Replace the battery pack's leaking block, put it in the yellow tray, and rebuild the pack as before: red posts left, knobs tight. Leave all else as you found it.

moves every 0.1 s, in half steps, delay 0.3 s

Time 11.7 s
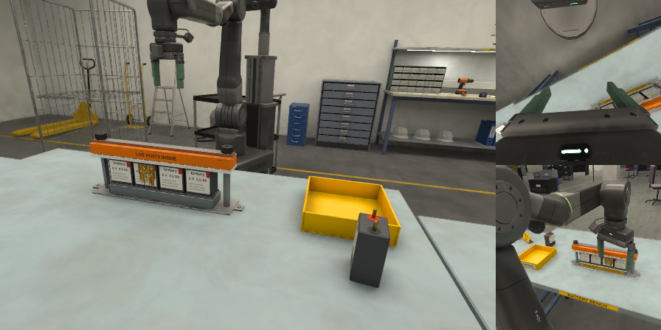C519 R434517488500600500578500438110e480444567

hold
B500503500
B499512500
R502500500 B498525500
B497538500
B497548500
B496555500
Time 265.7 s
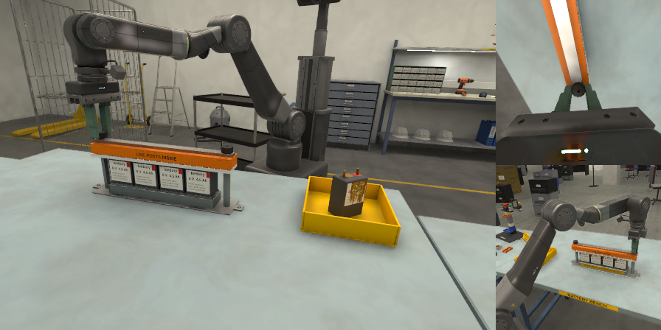C519 R407543422500600500463500407026e484478475

R502502502500612500500
R502502502500610500500
R502502502500608500500
R502502502500596500500
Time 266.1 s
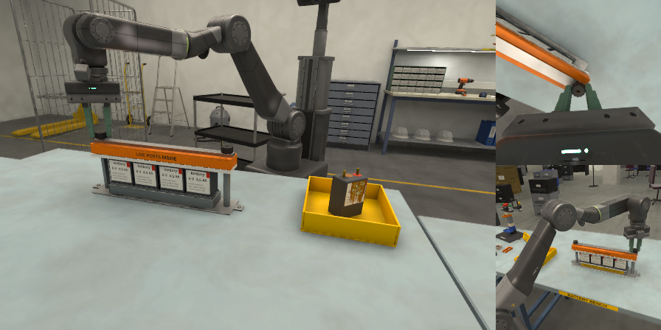C519 R407543422500600500403500474026e483478475

R502502502500578500500
R502502502500546500500
hold
hold
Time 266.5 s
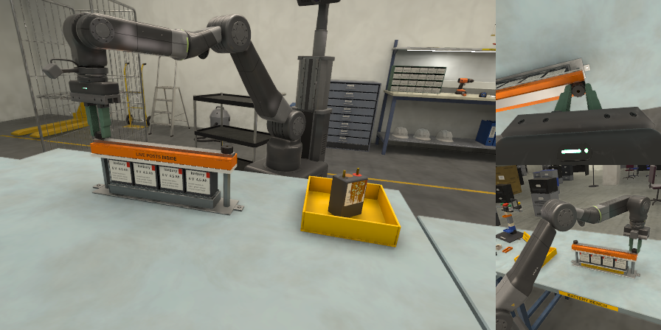C519 R407543422500600500411500546026e483478475

hold
R502498502
hold
hold
hold
R502498502500500500511
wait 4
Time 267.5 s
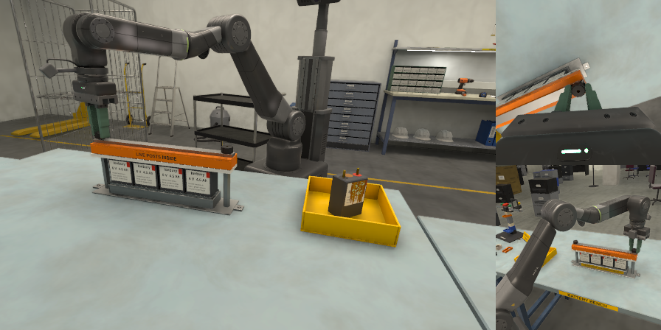C519 R407543422500600500418500557026e484478475

hold
R502500500500490500500
R502500500500460500500
R500500502500430500500
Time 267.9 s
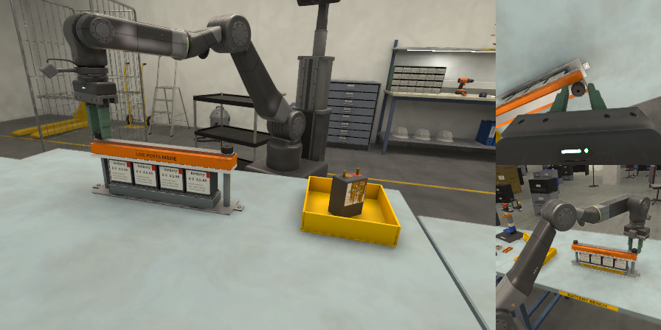C519 R407543423500600500418500557037e484478475

R500500502500408500500
R502500502500396500500
R502498502500392500500
R502498502500390498500
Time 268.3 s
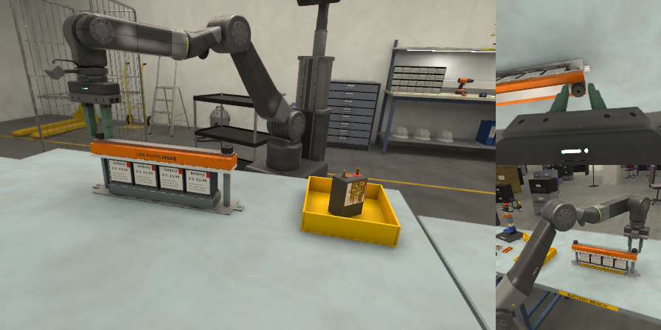C519 R407543423500600500403500524037e483478475

R502498502500390498500
R502498500500390500500
R502498502498390500500
R502498502500390500500
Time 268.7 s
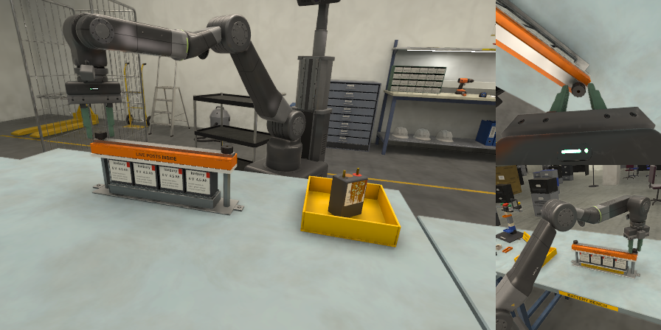C519 R407544423500600500416500445037e483478475

R500498502500390500500
R502498500500390500500
R502498502500392500500
R502498502500392500500
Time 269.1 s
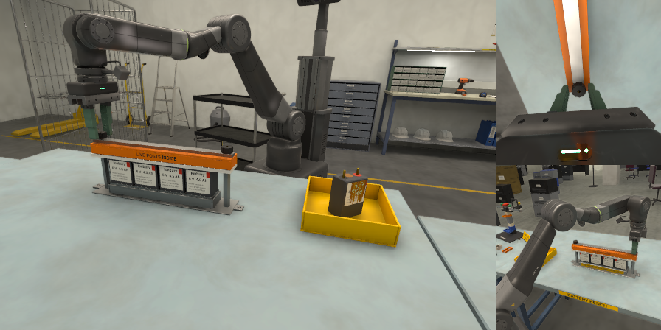C519 R407543423500600500484500401037e483478475

R502500502500390500500
R502500500500390500500
R502498500500390500500
R502498502500390500500
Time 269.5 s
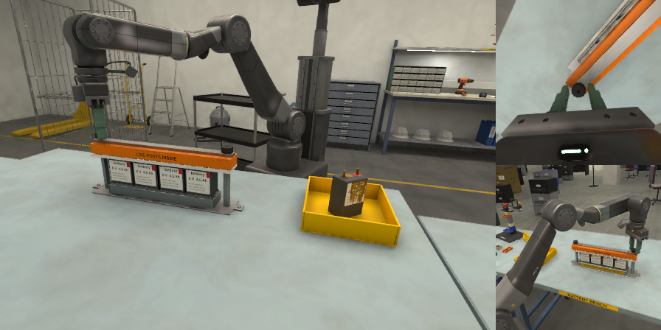C519 R407543423500600500561500421037e483478475

R502498502500390500500
R502498502500390500500
R502498502500390500500
R500498502500390500500
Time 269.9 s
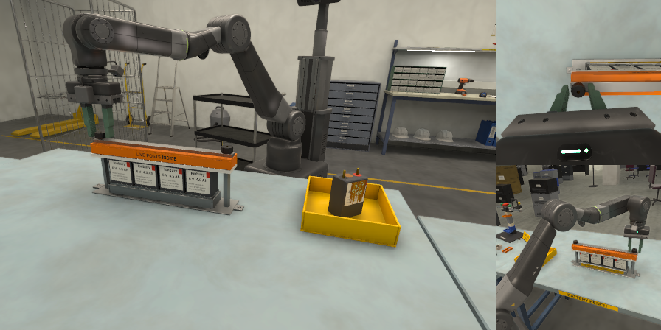C519 R407544422500600500598500482037e483478475

R500498502498390500500
R502498500498390500500
R502498502500390500500
R502498502500390500500
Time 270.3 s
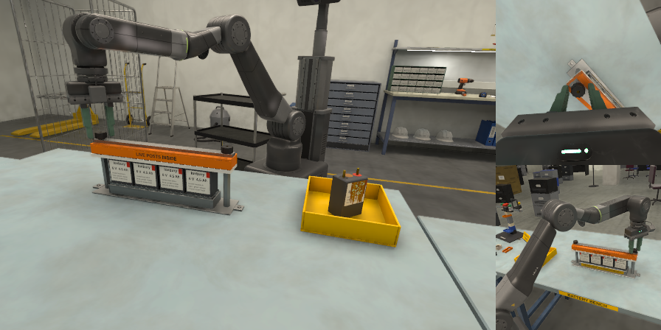C519 R407543423500600500573500568037e483478475

R502498500500390500500
R502498500500396500500
R502498502500410500500
R502498502498434500500
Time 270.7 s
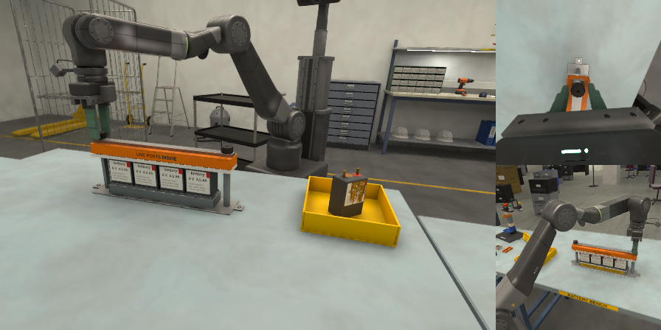C519 R407543423501600500499500600037e483478475

R502498502498466500500
hold
hold
R500498502500502500463
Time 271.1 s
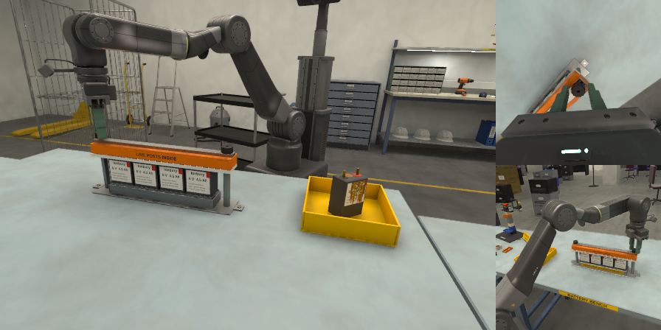C519 R407543422500600500444500583037e483478475

hold
hold
hold
hold
R502498502500524502500
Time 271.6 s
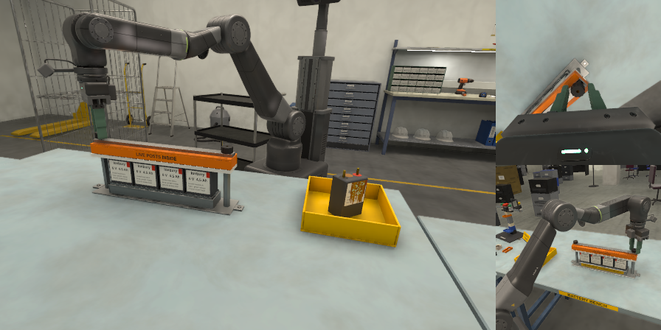C519 R407543423501600500443501582028e483478475

R502498502500556502500
R502498502500582500500
R502500502502600500500
R500500502502608500500
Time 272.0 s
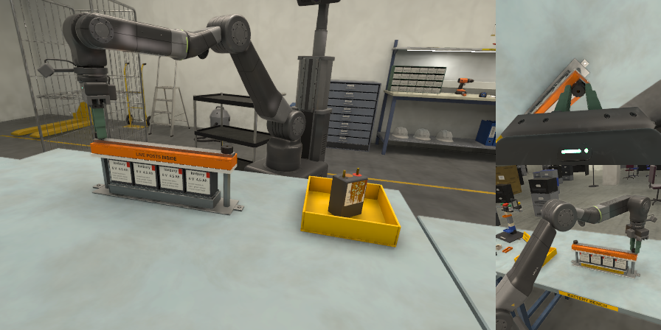C519 R407543422500600500449500586026e483478475

R500500502500610500500
R500500502502610500500
R502500502502610500500
R502500502500610500500
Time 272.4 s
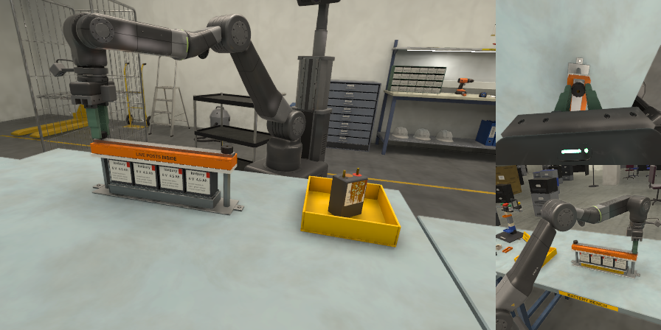C519 R407543422500600500517500599026e483478475

R502500502502610500500
R502500502502610500500
R502500502500610500500
R502500502500610500500
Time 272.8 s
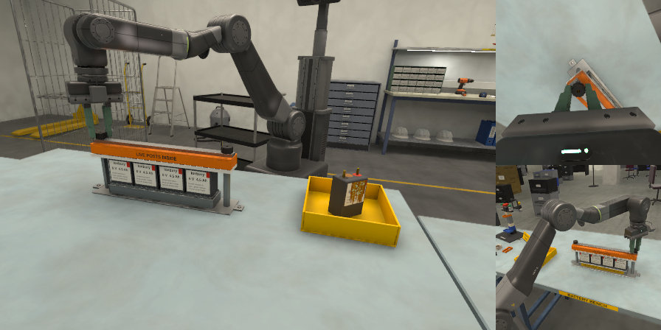C519 R407543422500600499584501554026e484477476

R502500502500610498500
R502500502500610498500
R502500502500610500500
R502500502500610500500
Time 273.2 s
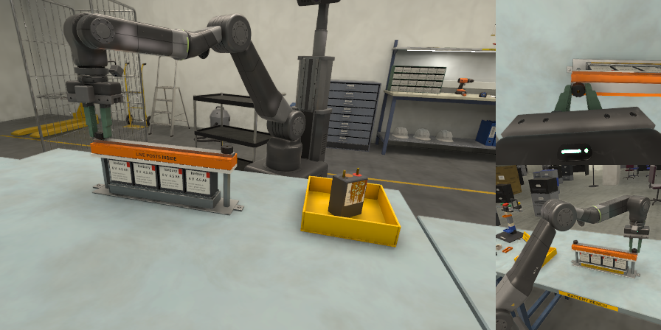C519 R407543422499600500597501475026e484477475

R502500502500608500500
R502500502500608500500
R502500502500610500500
R502500502500610500500
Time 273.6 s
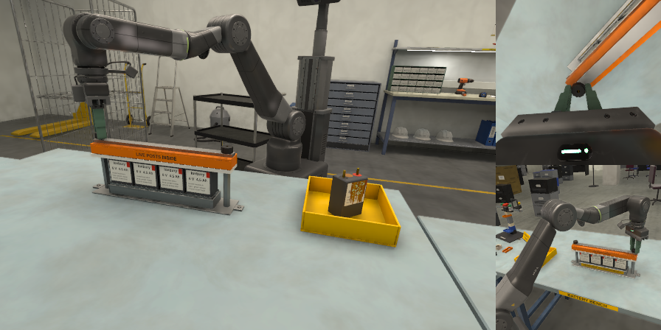C519 R407543422500600500546500411026e484478475

R502500502498610500500
R502500502498610500500
R502500502500610500500
R502500502500610500500
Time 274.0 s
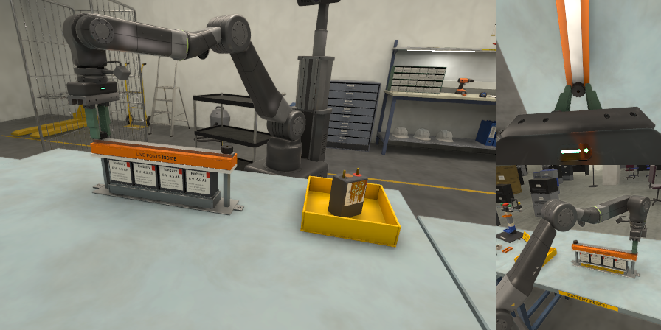C519 R407543422500600500467500406026e483478475

R502500502500610500500
R502500502500610500500
R502500502500608502500
R502500502500598502500
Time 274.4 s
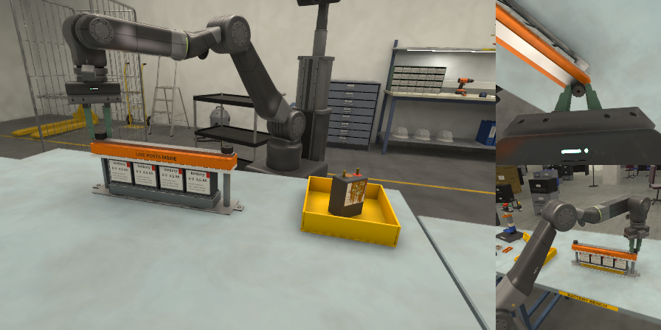C519 R407543422500600500408500461026e483478475

R502500502500582502500
R502500502500550502500
R502498502500520502500
hold
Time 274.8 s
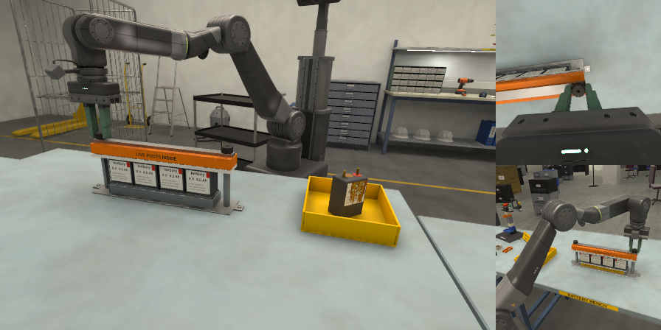C519 R407544422500600500407500538026e483478475

hold
R502498502500498502511
hold
hold
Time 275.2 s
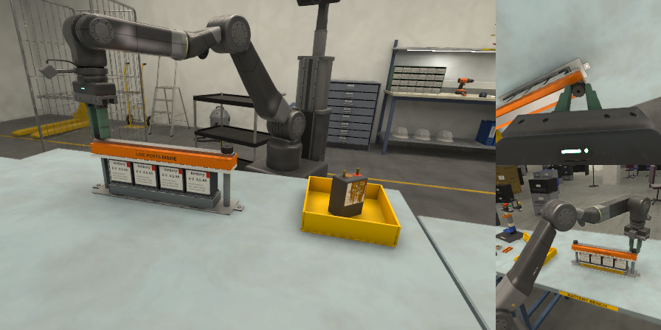C519 R407544422500600500419500558026e483478475

hold
R500498500500498500500
R500498500500474500500
R500500502500444500500
R502498502500418500500
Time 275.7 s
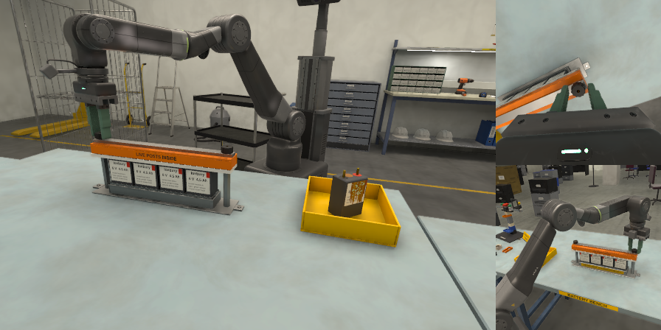C519 R408544423500600500419500558037e484478475

R502498502500400500500
R502498500500392500500
R502498500500390500500
R502498502500390500500
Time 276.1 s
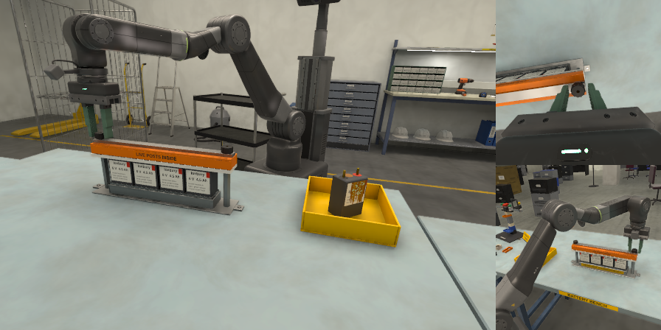C519 R407544423500600500403500524037e483478475

R502498502498390500500
R502498502498390500500
R502498502500390500500
R502498502500390500500
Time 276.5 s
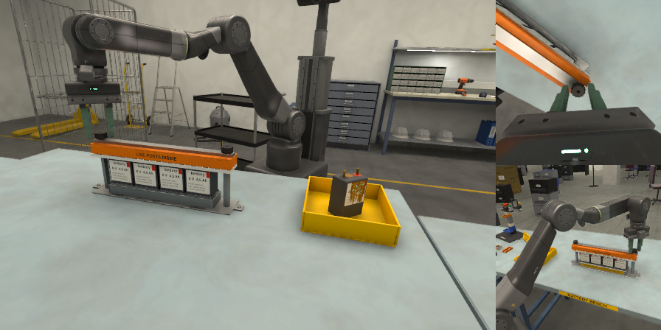C519 R407544422500600500416500445037e483478475

R502498500500392500500
R502498502500392500500
R502500502500390500500
R500500502500390500500
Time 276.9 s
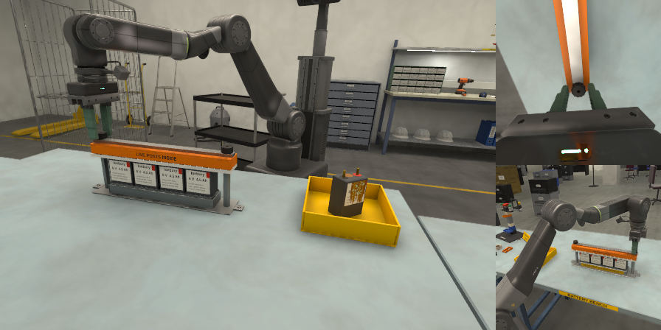C519 R407544422500600500484500401037e483478475

R500498502500390500500
R502498502500390500500
R502498500500390502500
R502498500500390502500
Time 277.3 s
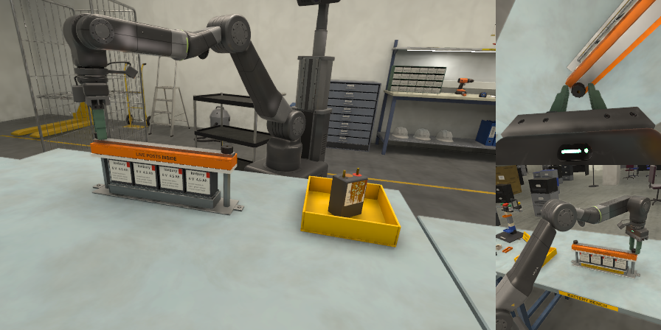C519 R407544422500600500553500415037e483478475

R502498502500390500500
R502498502500390500500
R502498502500390500500
R502498502500390500500
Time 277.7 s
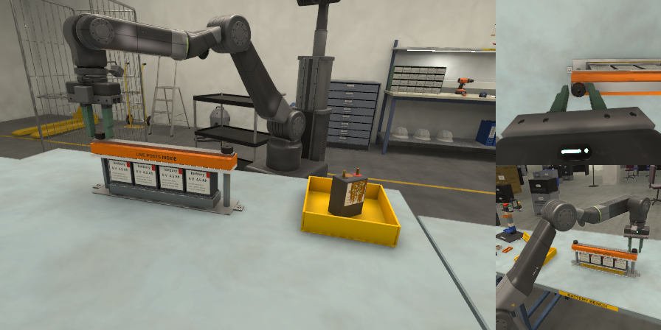C519 R407544422500600500600500492037e483478475

R502498502500390500500
R502498500500390500500
R502498500500390500500
R502500502500392500500
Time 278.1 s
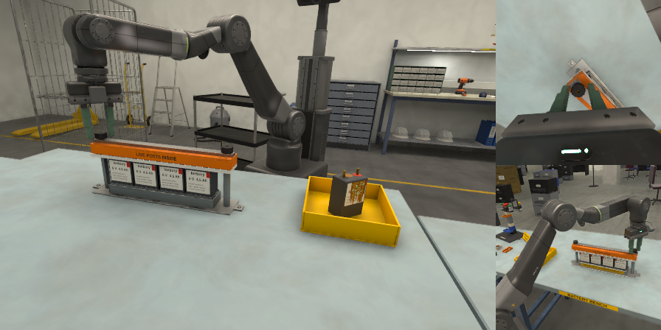C519 R407544423500600500573500568037e483478475

R502500502500392500500
R500498502498402500500
R500498500498418500500
R502498502500450500500
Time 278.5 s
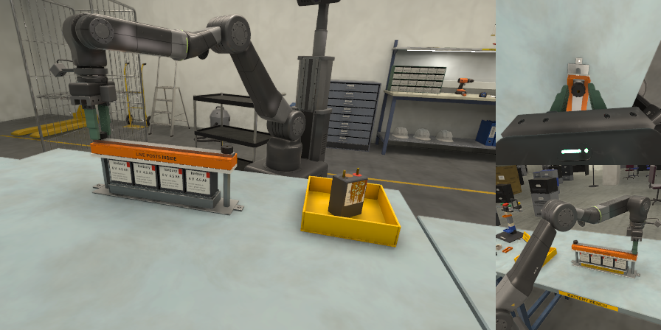C519 R407544422500600500510500600037e483478475

hold
R502498502500496500500
hold
hold
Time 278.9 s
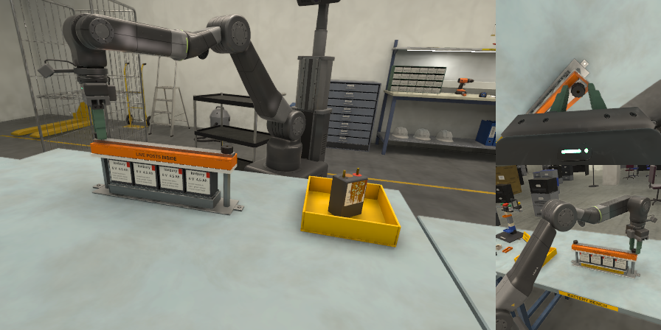C519 R407544422500600500444500583037e483478475

R502498500500502500463
hold
hold
hold
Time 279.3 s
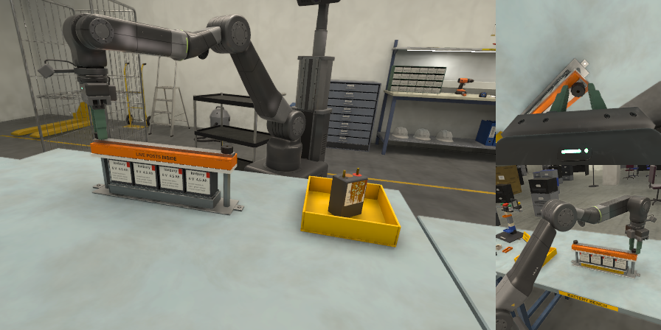C519 R407544423500600500442500582037e483478475

hold
R502498502500524500500
R502498502500556502500
R502498502500582502500
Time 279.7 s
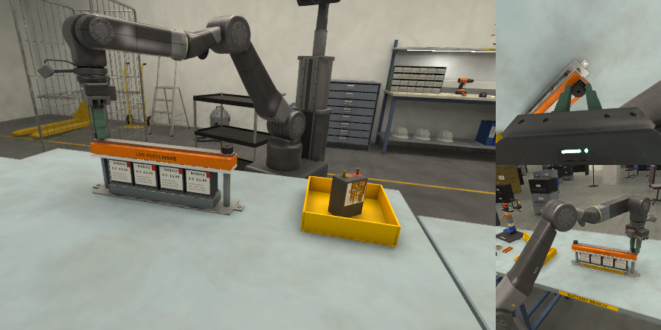C519 R407544422500600500443500582026e483478475

R502498502500600500500
R502498502500608502500
R502498502500610502500
R502498502500610500500
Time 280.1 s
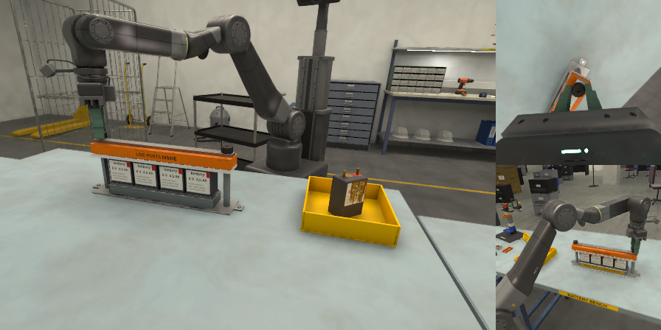C519 R407544422500600500477500597026e483478475

R502498502500610500500
R502498502500610500500
R502498502500610500500
R502498502500610500500
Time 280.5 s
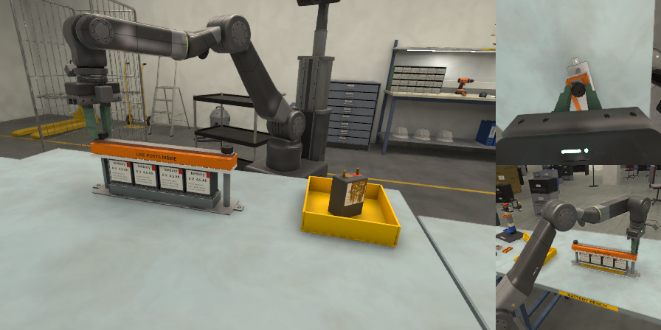C519 R407544422500600500555500583026e483478475

R502498502500610500500
R502498502500610500500
R502498502500610500500
R502498502500610500500
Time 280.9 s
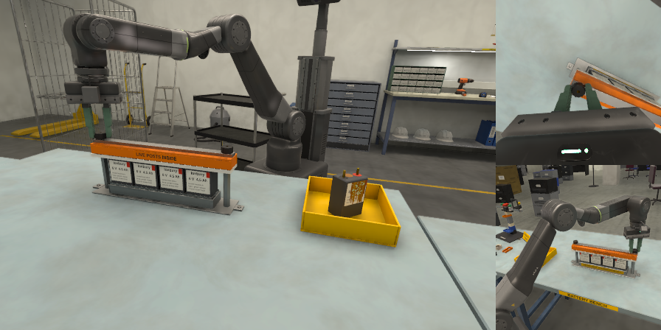C519 R407544422500600500597500526026e483478476

R502498502500608500500
R502498502500608500500
R502498502500610500500
R502498502500610500500
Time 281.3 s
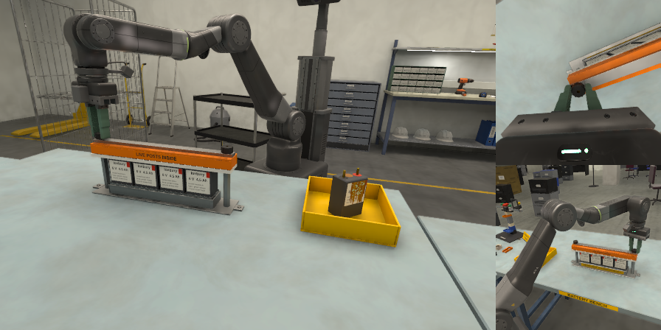C519 R407544422500600500584500446026e484477476

R500498502500610500500
R500498502500610500500
R500498502500610500500
R502498502500610500500
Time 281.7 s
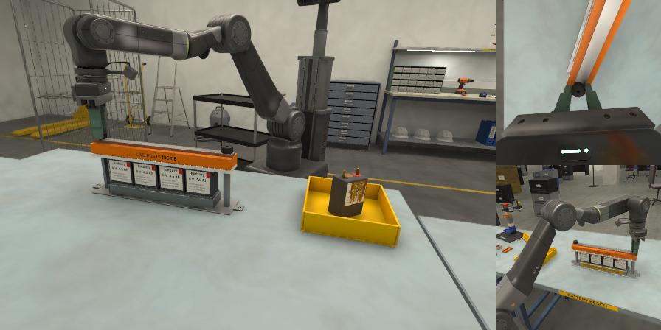C519 R407544422500600500508500400026e484477475

R502498502500610500500
R502498502500610500500
R502498502500610500500
R502498502500610500500
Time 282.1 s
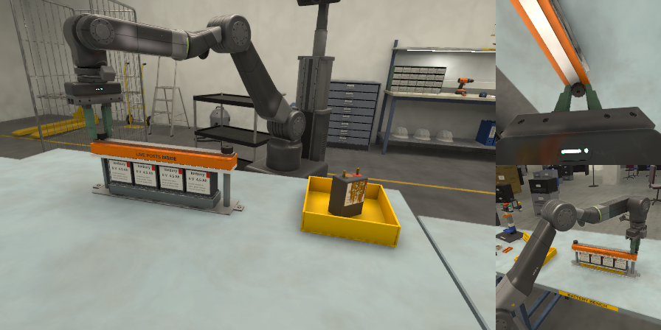C519 R407544422500600500432500427026e483478475

R502498502500608500500
R502498502500598500500
R502498502500582500500
R502498502500550500500
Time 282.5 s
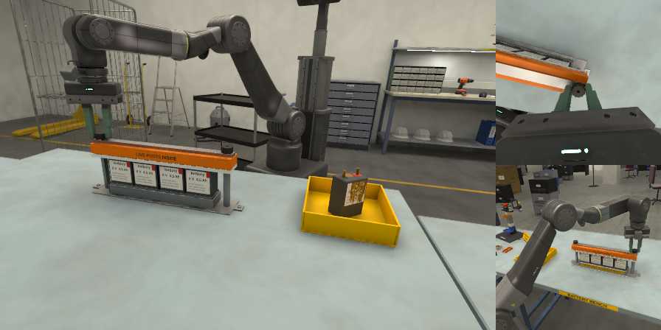C519 R407544422500600500400500501026e483478475

R502498502500520500500
hold
hold
R502498502500498500510
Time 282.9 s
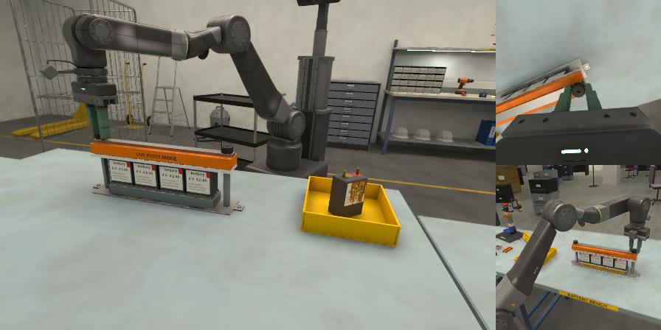C519 R407544422500600500418500557026e483478475

hold
hold
hold
hold
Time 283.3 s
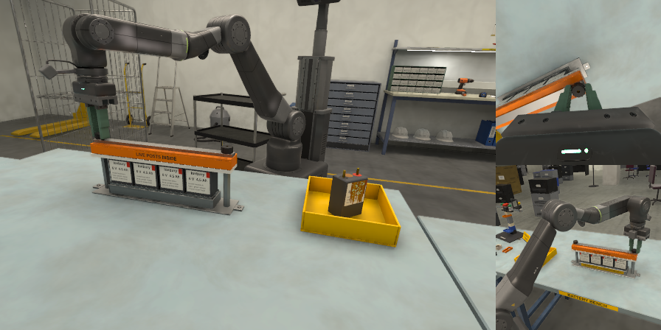C519 R407544422500600500418500558026e483478475

R500500502500476500500
R500500502500444500500
R502498500500418500500
R502498500498400500500
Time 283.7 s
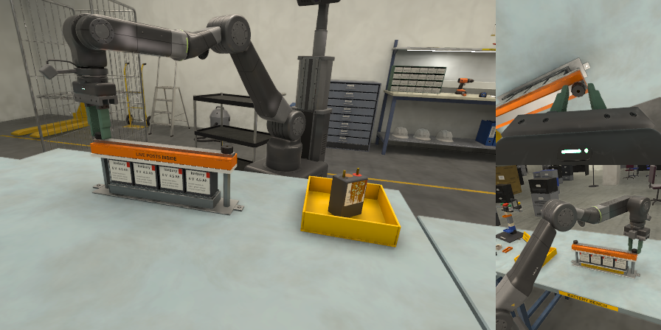C519 R407544422500600500417500556036e483478475

R502498502498392500500
R502498502500390500500
R502498502500390500500
R502498502500390500500
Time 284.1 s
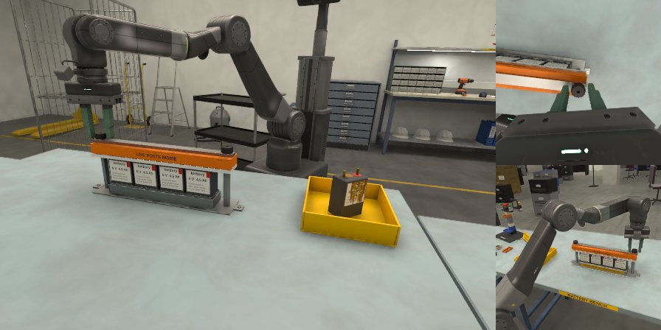C519 R407544422500600500400500494036e483478475

R502498502500390500500
R502498500500390500500
R502498500500392500500
R502498502500392500500
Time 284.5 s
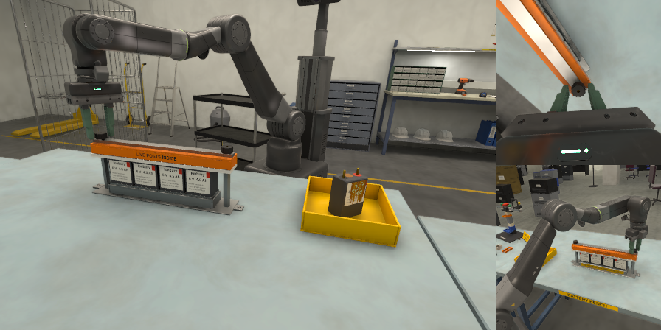C519 R407544423500600500437500422036e483478475

R502498502500390500500
R500498502500390500500
R502500502500390500500
R502500502500390500500
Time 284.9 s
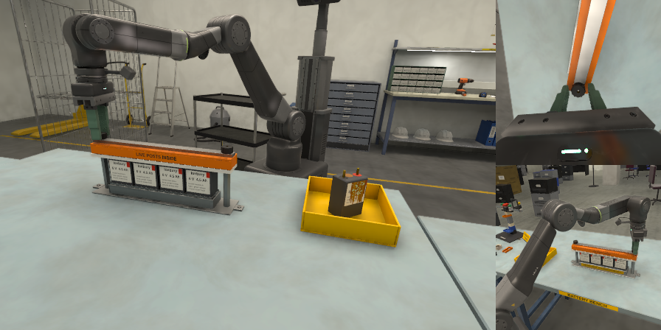C519 R407544422500600500504500400036e483478475

R502498500500390500500
R502498500500390500500
R502498502500390500500
R502498502500390500500
